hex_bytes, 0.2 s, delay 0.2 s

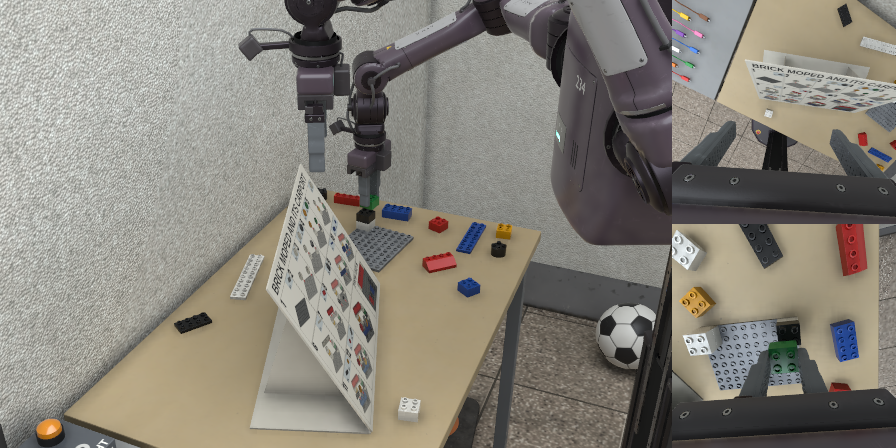R 61 812 1587, 0 100 0, 53 0 85, 31. L -31 457 1053, 0 100 0, 1 0 100, 110. Base. Camera 902, -1 48 87, 100 1 0

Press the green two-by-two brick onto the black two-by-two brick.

808807829800800800FF97FC7FD7FE800800800000800800800
